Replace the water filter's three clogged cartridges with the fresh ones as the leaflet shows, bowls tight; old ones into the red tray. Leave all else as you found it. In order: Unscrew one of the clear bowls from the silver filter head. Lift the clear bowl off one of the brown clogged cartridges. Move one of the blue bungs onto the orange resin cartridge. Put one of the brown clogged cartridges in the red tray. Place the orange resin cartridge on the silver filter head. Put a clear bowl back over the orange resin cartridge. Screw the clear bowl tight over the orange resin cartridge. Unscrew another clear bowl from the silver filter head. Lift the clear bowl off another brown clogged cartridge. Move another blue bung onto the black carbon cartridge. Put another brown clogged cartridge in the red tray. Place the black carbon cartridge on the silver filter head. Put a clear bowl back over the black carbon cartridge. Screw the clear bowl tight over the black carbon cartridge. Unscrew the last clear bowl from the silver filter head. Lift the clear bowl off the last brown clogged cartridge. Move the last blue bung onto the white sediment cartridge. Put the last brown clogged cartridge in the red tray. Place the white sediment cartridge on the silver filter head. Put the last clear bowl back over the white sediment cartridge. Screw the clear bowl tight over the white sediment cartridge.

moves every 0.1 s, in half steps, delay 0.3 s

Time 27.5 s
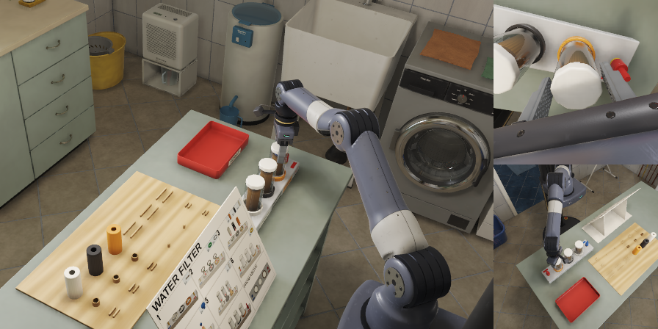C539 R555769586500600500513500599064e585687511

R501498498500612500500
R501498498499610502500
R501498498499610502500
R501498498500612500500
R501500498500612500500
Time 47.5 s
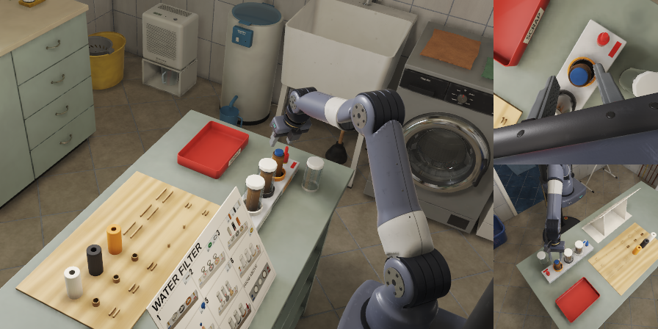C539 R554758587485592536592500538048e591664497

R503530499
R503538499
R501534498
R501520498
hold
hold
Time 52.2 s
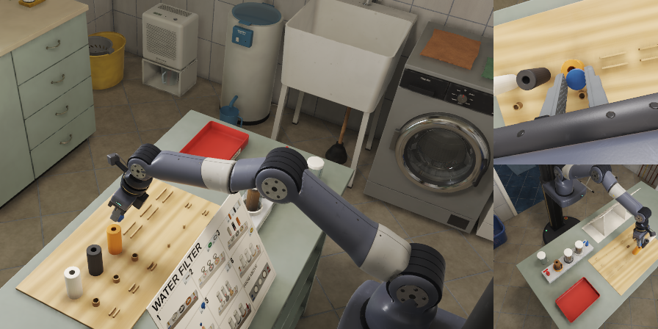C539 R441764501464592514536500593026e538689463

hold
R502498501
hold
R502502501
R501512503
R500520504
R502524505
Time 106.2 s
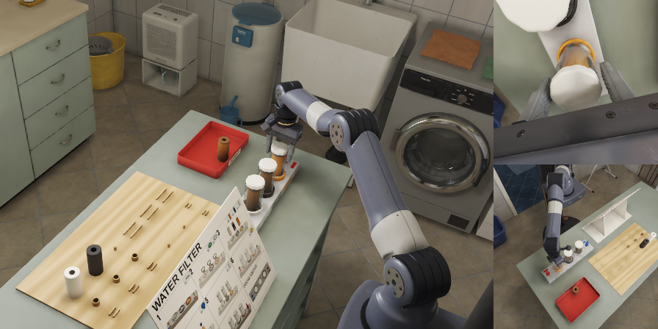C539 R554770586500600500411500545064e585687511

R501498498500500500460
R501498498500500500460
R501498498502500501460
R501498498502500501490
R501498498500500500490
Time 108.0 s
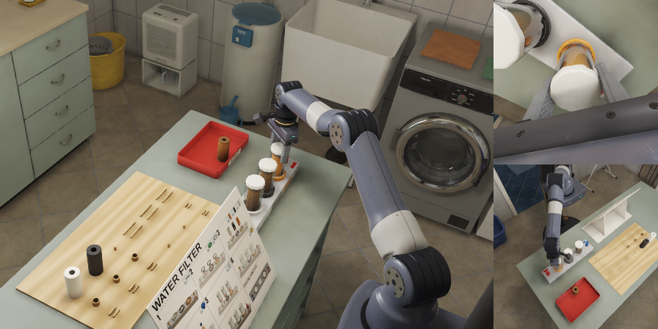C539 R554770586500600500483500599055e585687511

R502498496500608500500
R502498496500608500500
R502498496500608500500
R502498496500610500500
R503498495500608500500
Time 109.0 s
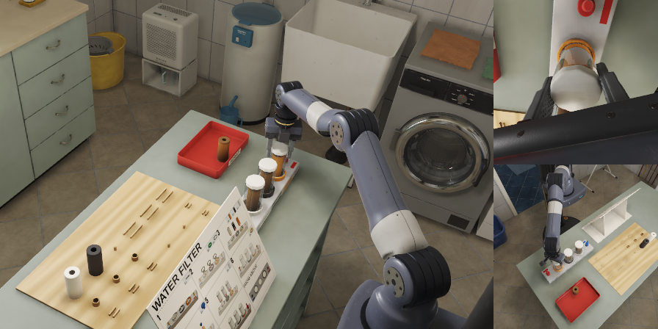C539 R555771587500600500598500482055e585687511

R500498496500608500500
R500500496500606500500
R500500496499596502500
R500500496499586502500
R499500497499570502500
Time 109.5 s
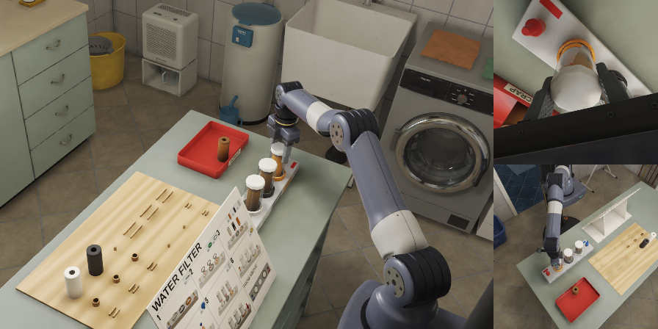C539 R555771586500600500537500407055e585687511

R499500497499556502500
R499500497499546502500
R499500497500534500500
R499500497500520500500
hold
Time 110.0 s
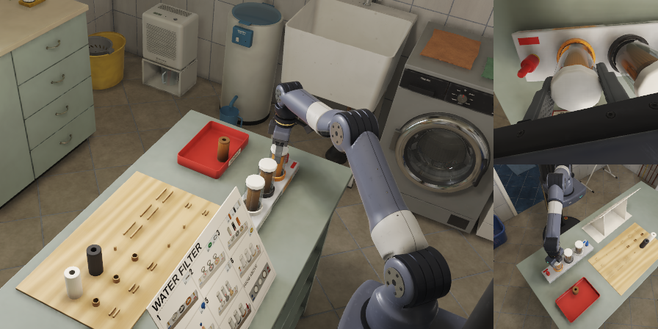C539 R555771586500600500470500405055e585688511

hold
R499500497499508502523
hold
hold
hold
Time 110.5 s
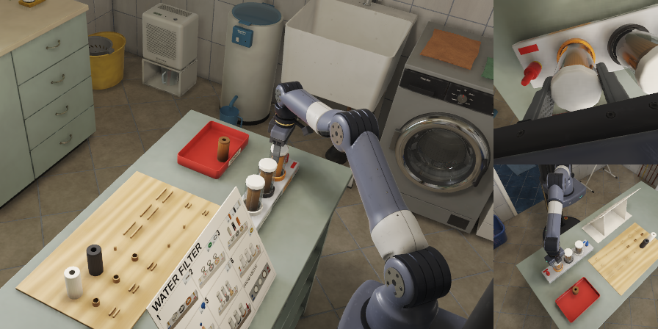C539 R555771586500600500462500408056e585688511

hold
hold
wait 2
R501482498500506500500
R501462498500512500500
R500440496500518500500
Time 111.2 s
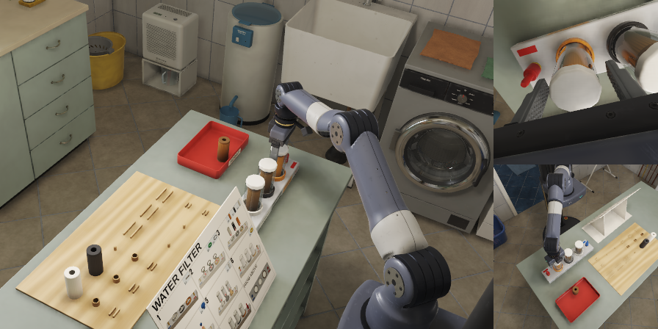C539 R554771586500600500459499409078e585688511

R497428488500524500505
R486438463500532500500
R472460436500534500500
R465482422501532498497
R467494423501528498500
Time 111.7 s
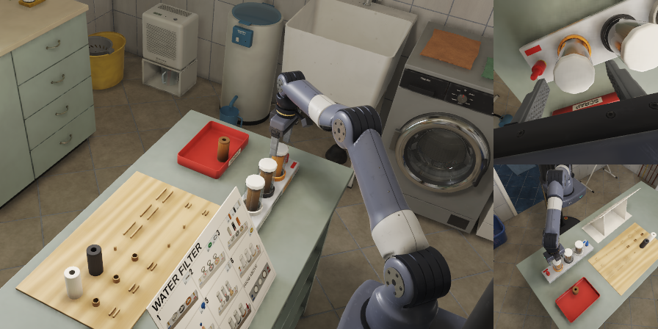C539 R554758585500600500444500417083e585680507

R473500439500522500500
R482500457499514502500
R492500479
R497498492500502500500
hold
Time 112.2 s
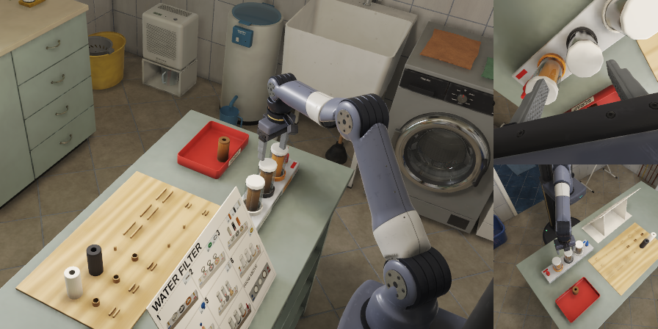C539 R545755567500600500425500434080e583667496

hold
R502514501
R500532500
R501550498
R501558498
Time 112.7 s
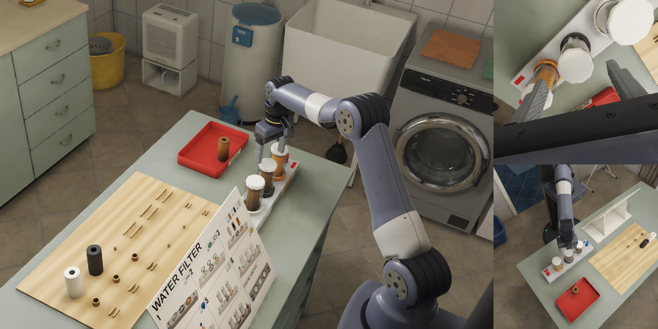C539 R545755565500600500424500435080e583667496

R503552499
R503538499
R501520498
hold
hold
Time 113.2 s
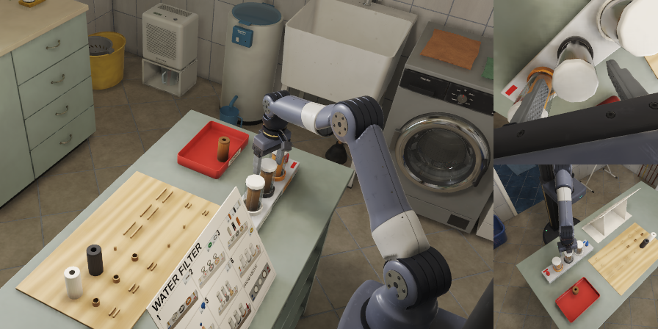C539 R545770566500600500424500435080e581672500

R501496498500500500460
R501498498500500500460
R503498499500500500460
R503498499500500500460
R501498498500500500460
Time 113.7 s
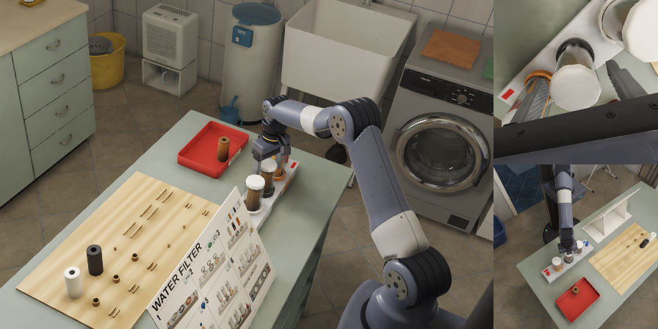C539 R544771565500600500424500435070e580673500

R501498498500500500490
R501498498500500500490
R501498498500500500490
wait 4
R501498498500454500500
R501498498500408500500
R501498498500388500500
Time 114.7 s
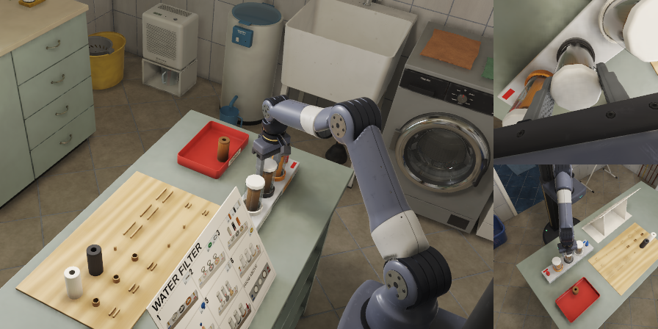C539 R545771566500600500426500433055e580673500

R501498498500390500500
R501498498500390500500
R501498498500390500500
R499498497500388500500
R499498497500388500500
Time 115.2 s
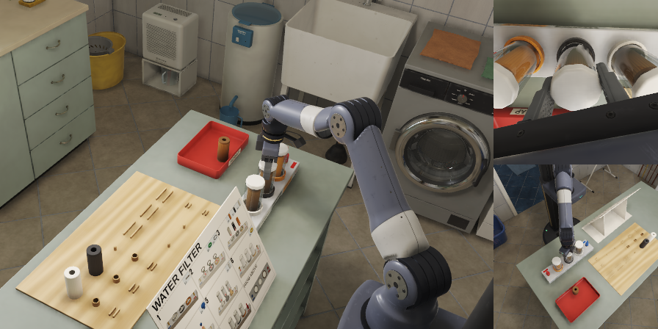C539 R545771566500600500509500400055e580673500

R501498498500388500500
R501498498500392500500
R501498498500390500500
R501498498500390500500
R501498498500388500500
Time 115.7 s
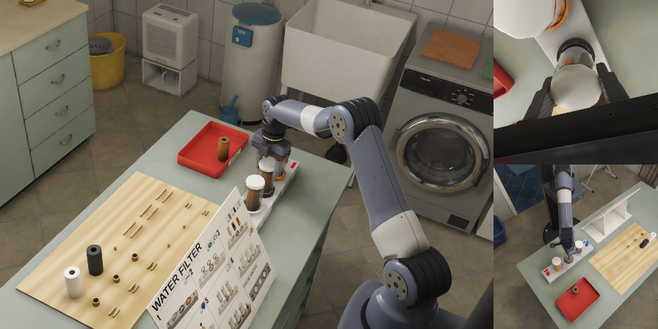C539 R545770566500600500591500458055e581673500

R501498498500390500500
R501498498500388500500
R501498498500388500500
R501498498500388500500
R501498498500388500500
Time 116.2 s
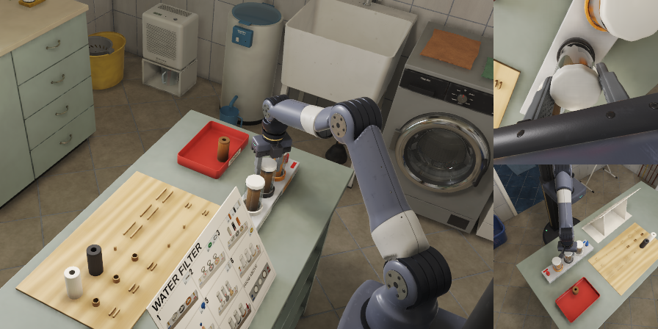C539 R545770566500600500583500556055e581673500

R501498498500388500500
R501498498500392500500
R501498498500390500500
R501498498500388500500
R501498498500390500500
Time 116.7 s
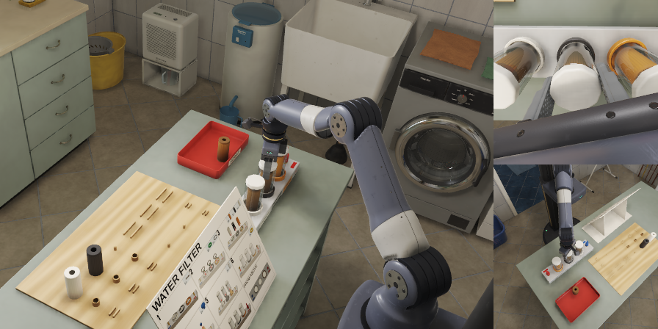C539 R545770566500600500493500600055e581673500

R501498498500390500500
R501498498500388500500
R501498498502394501500
R501498498502420501500
R501498498500450500514
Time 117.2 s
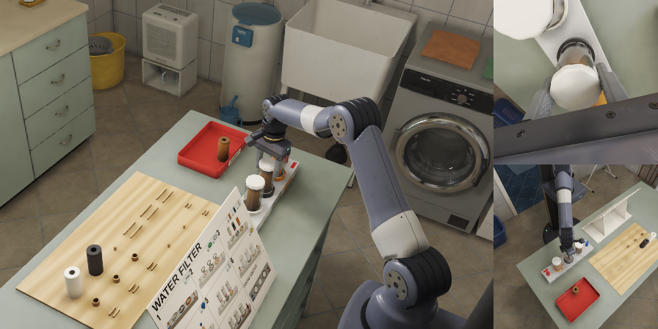C539 R545770566500600500410500544055e581673500

R501498498500474500509
hold
hold
hold
hold
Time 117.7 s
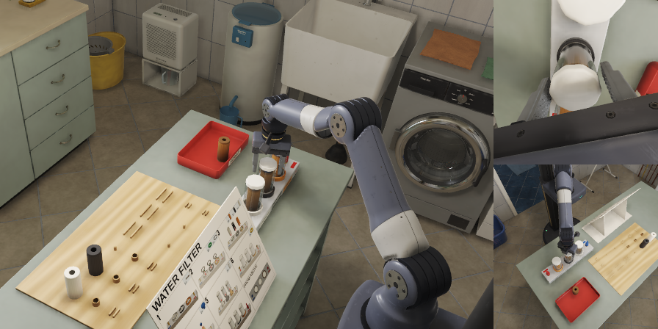C539 R544770565500600500400500502069e580673500

hold
hold
R501498498502508501500
R501498498502544501500
R501498498500582500500
R500498500500598500500
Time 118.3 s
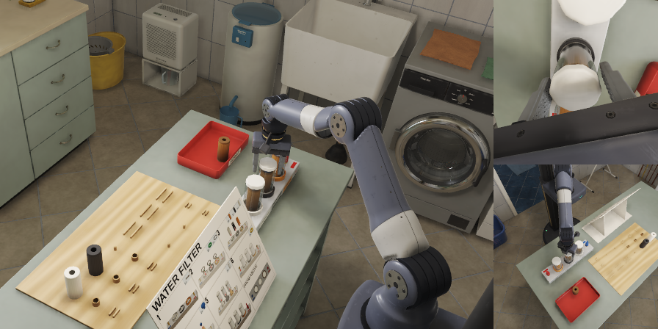C539 R545770566500600500400500503064e581672500

R500498500500602500500
R503498499500602500500
R503498499500602500500
R501498498500604500500
R501498498500602500500
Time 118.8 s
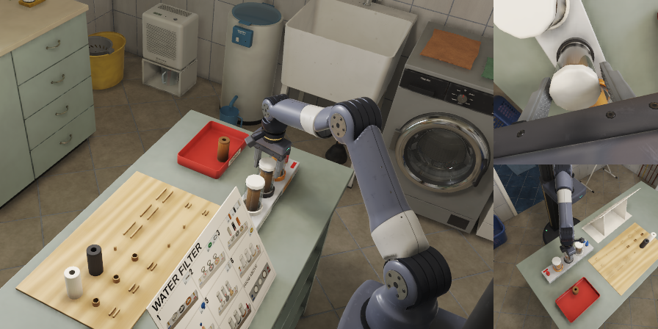C539 R544770566500600500431500573064e581673500

R501500498500600500500
R503498499500604500500
R501498498500602500500
R501498498500602500500
R502500496500604500500
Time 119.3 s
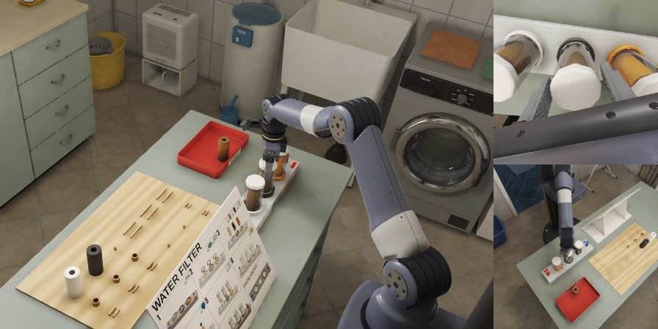C539 R544770566500600500531500595064e580673500

R503498497502602501500
R501498498502602501500
R500498500499602502500
R500498500499602502500
R503498499500602500500
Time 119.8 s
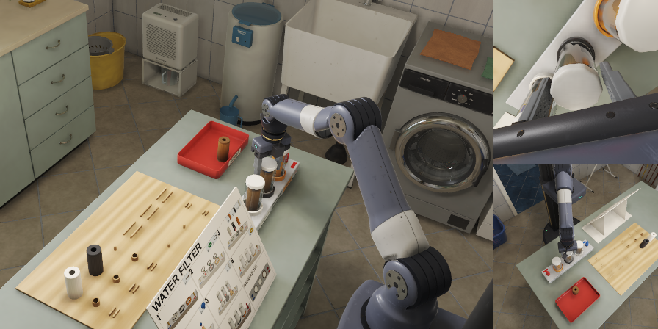C539 R545770565500600500592500538064e581672500

R502498496500602500500
R501498498500604500500
R501498498500604500500
R501500498500598500500
R501498498500576500500
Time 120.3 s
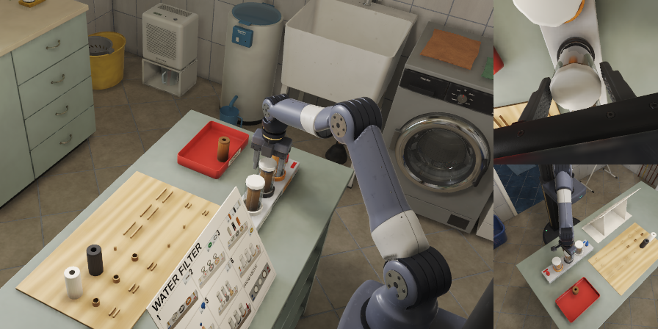C539 R545770565500600500584500446064e581673500

R501498498500552500500
R501498498500526500500
hold
hold
R503498499502498501460
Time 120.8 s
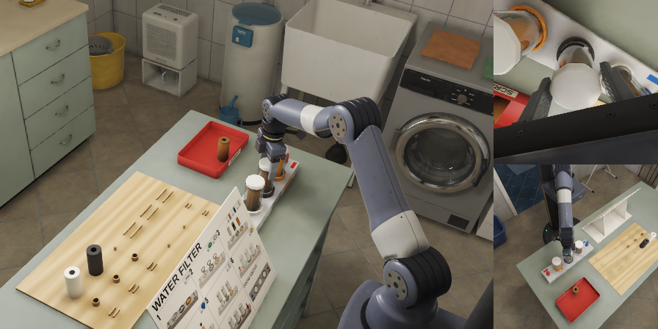C539 R544770565500600500529500404064e581673500

R503498499502500501460
R503498499500500500460
R501498498500500500490
R501498498500500500490
R501498498500500500490
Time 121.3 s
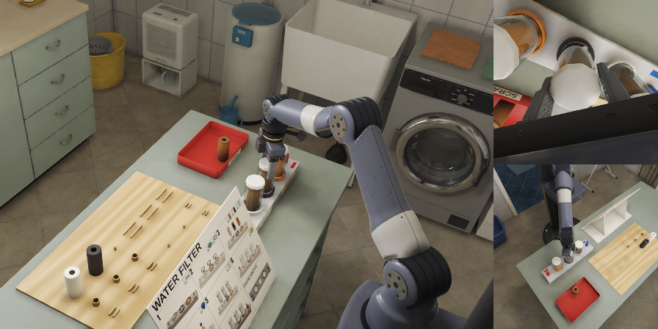C539 R544770566500600500528500404056e581672500

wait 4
R501498498500454500500
R501498498500406500500
R501498498500392500500
R501498498500390500500
R501498498500390500500
R501498498500388500500
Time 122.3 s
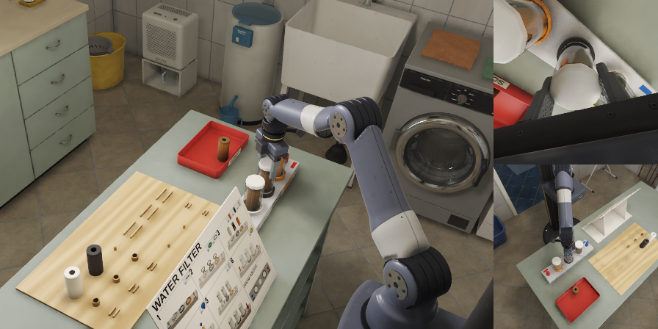C539 R544770566500600500567500426055e581672500

R501498498500390500500
R501498498500388500500
R501498498500390500500
R501498498500388500500
R501498498500390500500
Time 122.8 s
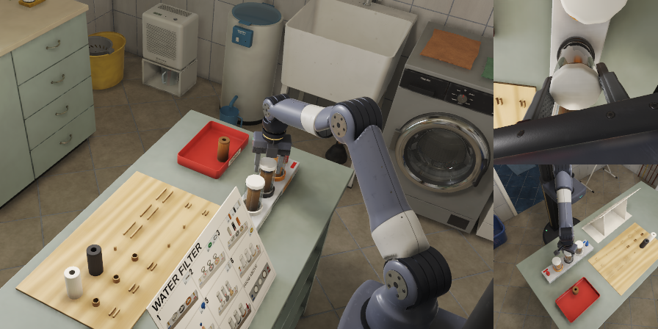C539 R545770565500600500598500520055e581672500

R501498498502390501500
R501498498502388501500
R499498497502390501500
R499498497502390501500
R499498497502390501500
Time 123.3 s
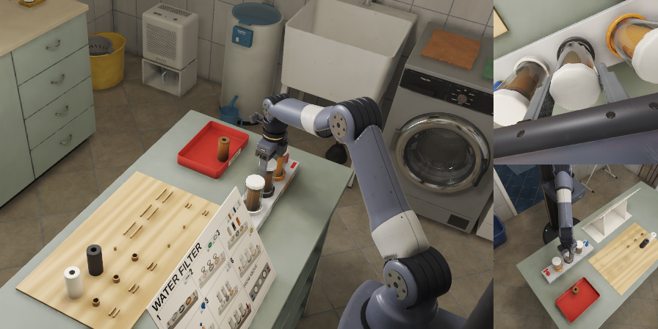C539 R545770566500600500532500595055e581672500

R499498497502390501500
R499498497502390501500
R499498497500390500500
R499498497500390500500
R499498497499390502500
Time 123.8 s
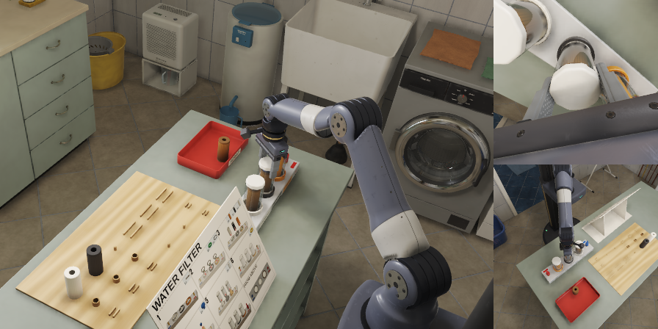C539 R545769566500600500435500576055e581672500

R499498497499392502500
R499498497499420502500
R501498498499448502514
R501498498499474502509
hold
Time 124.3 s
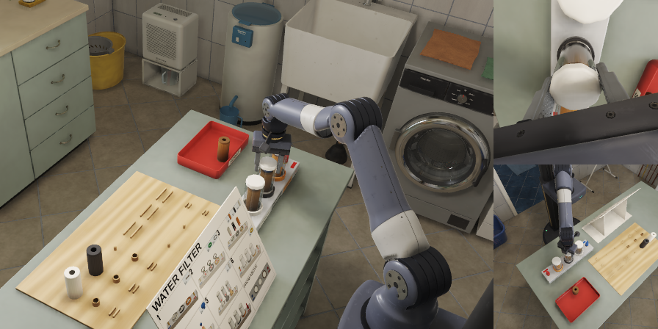C539 R545769566500600500401500486055e581672500

hold
R502498496500508500500
R502498496500546500500
R501498498500588500500
R500500500500606500500
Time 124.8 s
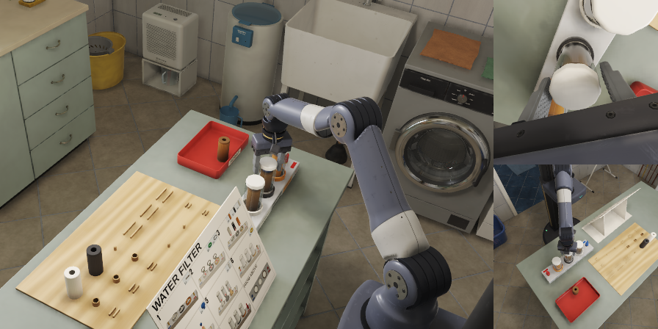C539 R544769566500600500405500470064e581672500

R501500498500610500500
R501498498500610500500
R503498499500612500500
R503498499500610500500
R501498498500612500500
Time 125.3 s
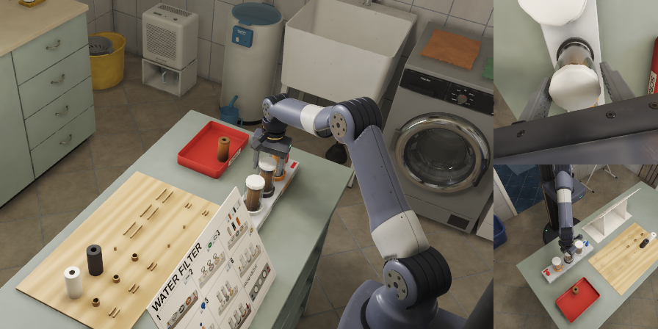C539 R544769565500600500415500552064e581672500

R501498498500610500500
R501498498500610500500
R501498498500612500500
R501498498500612500500
R501498498500608500500
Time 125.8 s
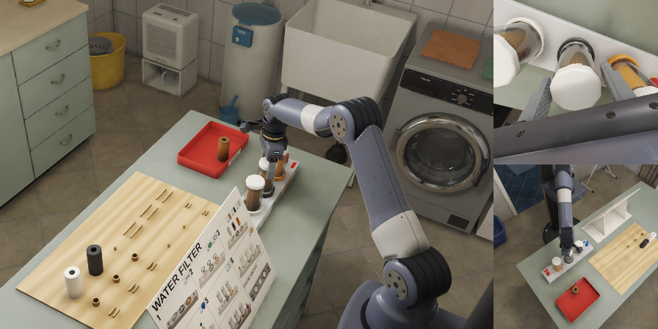C539 R544769566500600500502500600064e581672500

R503498499500608500500
R503498499500610500500
R501500498499612502500
R501500498499612502500
R501498498500612500500
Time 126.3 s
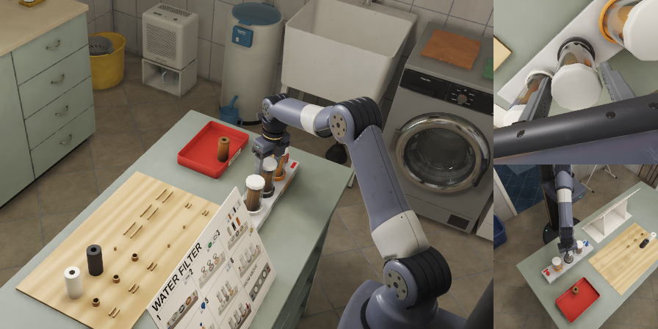C539 R545769566500600500587500550064e581672499

R501498498500610500500
R501498498500610500500
R503498499500612500500
R503498499500606500500
R501498498500582500500
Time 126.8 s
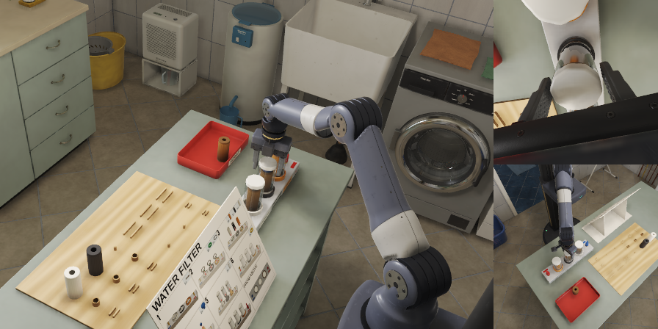C539 R544769565500600500587500450064e581672500

R501498498500550500500
R501498498500524500500
hold
hold
R501500498502500501460
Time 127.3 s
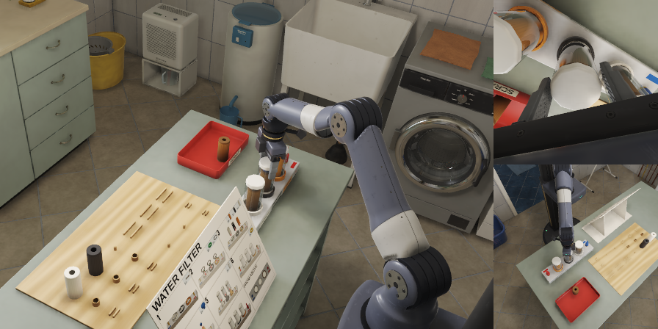C539 R544769566500600500530500405064e581672500

R501500498502500501460
R501498498500500500460
R501496498500500500490
R501496498500500500490
R501496498500500500490
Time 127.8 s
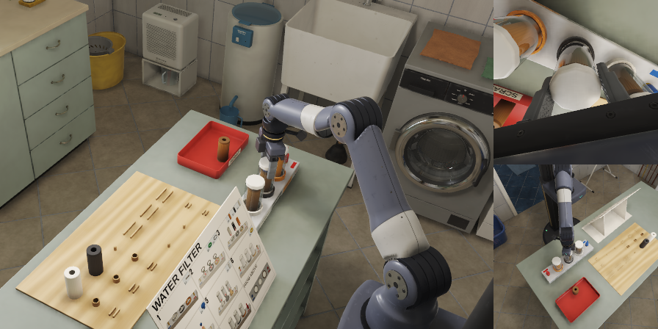C539 R544770566500600500529500404056e581672500

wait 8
R501494498500454500500
R501494498500408500500
R501494498500390500500
R501494498500390500500
R501494498500388500500
R501494498500388500500
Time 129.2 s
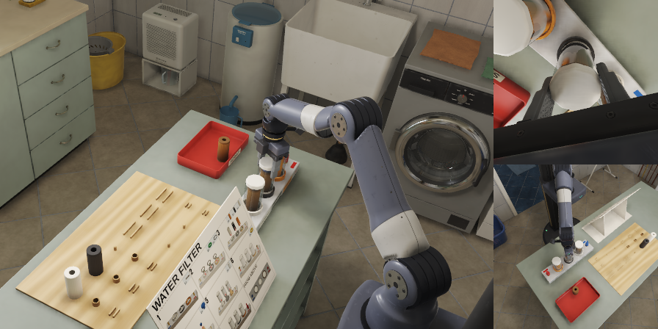C539 R544769566500600500574500433056e581672499

R501494498500388500500
R501494498500390500500
R501494498500390500500
R501494498502390501500
R501494498502388501500
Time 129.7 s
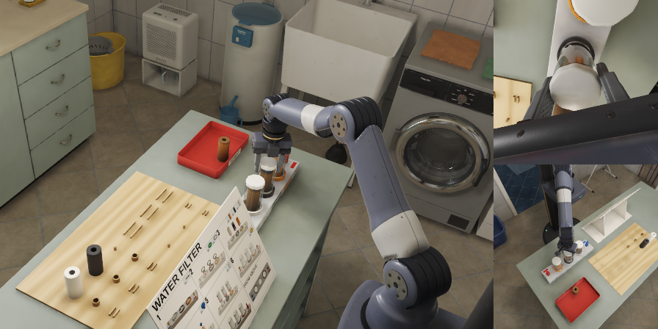C539 R545769565500600500595500530056e581672500

R500494500502390501500
R501494498502388501500
R501494498502388501500
R499494497502390501500
R499494497502388501500
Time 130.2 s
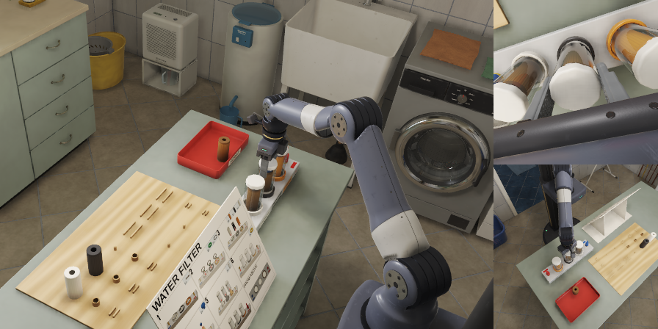C539 R545769566500600500522500598056e581672500

R499494497502388501500
R499494497500390500500
R499494497500390500500
R501494498499390502500
R501494498499388502500
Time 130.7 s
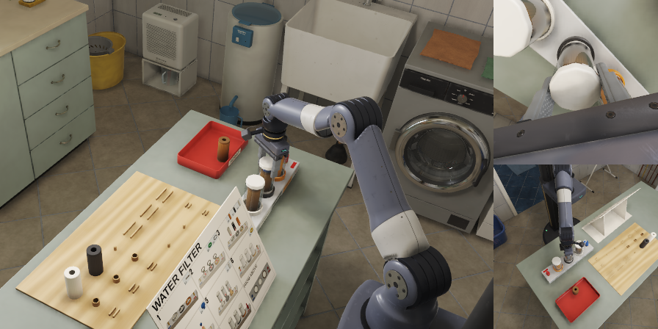C539 R545769566501600500421500561056e581672500

R501494498500394500500
R500494496499418502500
R502494496499448502514
R502494496500476500509
R502496496500492500500
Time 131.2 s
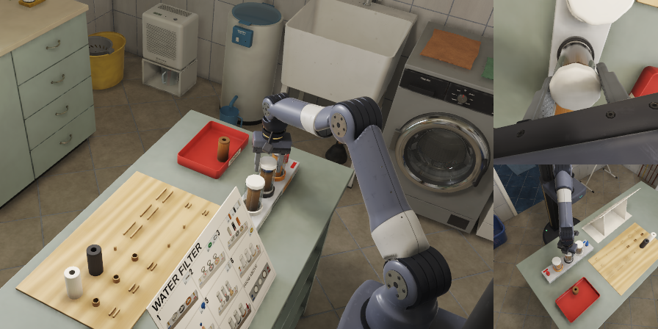C539 R545769566500600500402500481056e581672499

R501500498
R501500498499508502500
R501500498499546502500
R503500499500584500500
R503498499500600500500
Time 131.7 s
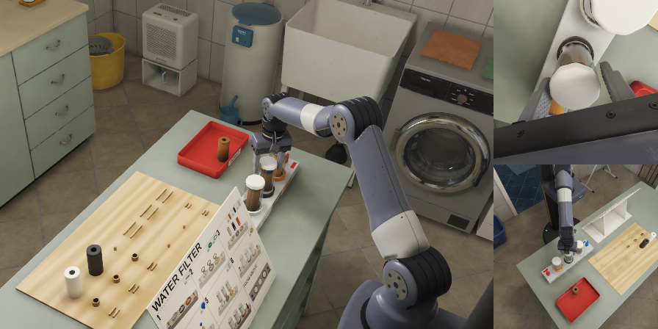C539 R544768566500600500404500472065e581672499

R501498498500606500500
R501498498500606500500
R501498498500606500500
R501498498500606500500
R502498496500604500500
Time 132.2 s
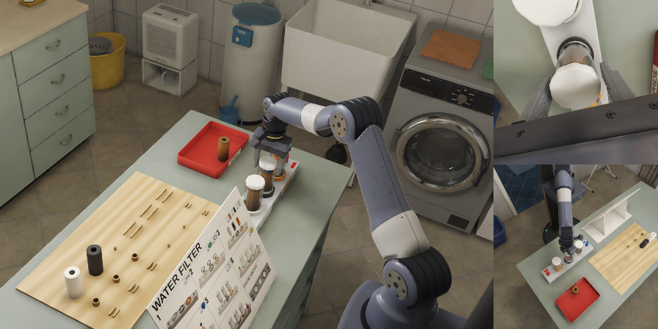C539 R544768566500600500424500565065e581672499

R501500498500604500500
R503498499500606500500
R503498499499606502500
R501498498499604502500
R501498498500606500500
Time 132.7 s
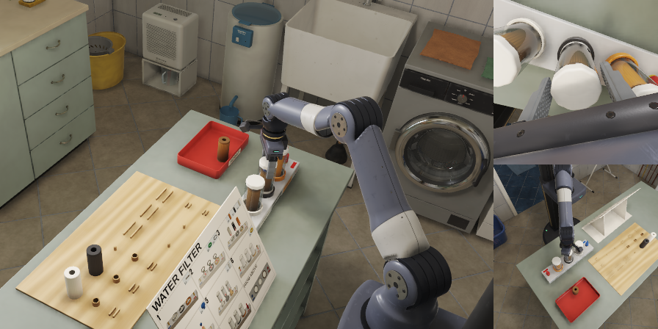C539 R544769566500600500503500600065e581672499

R501498498500606500500
R501498498500604500500
R501498498500606500500
R501500498500604500500
R503498499500606500500
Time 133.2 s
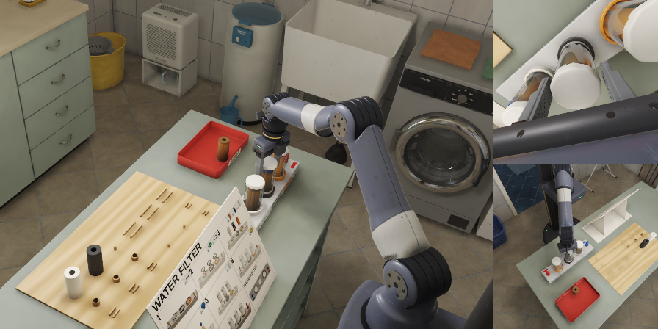C539 R545768566500600500585500553065e581672499

R503498499500606500500
R501498498500606500500
R501498498500606500500
R501498498500604500500
R501498498502606501500
